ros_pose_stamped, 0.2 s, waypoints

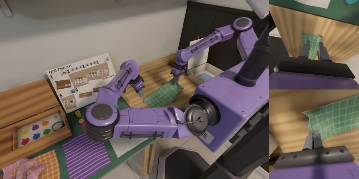R 426 -103 100, 0 5 -100, 1 100 5, 7. L 422 211 159, 2 -31 -95, 100 5 0, 30. Base. Camera -65 541 717, 64 -38 -67, -53 -85 -2
right_pose: {position: {x: 0.4265, y: -0.1035, z: 0.1000}, orientation: {x: 0.007, y: 1.000, z: 0.026, w: 0.001}}
right_gripper: {position: 0.0074}
left_pose: {position: {x: 0.4218, y: 0.2114, z: 0.1593}, orientation: {x: 0.683, y: 0.714, z: -0.106, w: 0.112}}
left_gripper: {position: 0.0298}
base: {forward: 0.0000, left: 0.0000, turn_left: 0.000}

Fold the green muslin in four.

right_pose: {position: {x: 0.4254, y: -0.0909, z: 0.1268}, orientation: {x: 0.007, y: 1.000, z: 0.019, w: 0.001}}
right_gripper: {position: 0.0057}
left_pose: {position: {x: 0.4217, y: 0.2115, z: 0.1592}, orientation: {x: 0.683, y: 0.714, z: -0.106, w: 0.112}}
base: {forward: 0.0001, left: 0.0000, turn_left: 0.000}
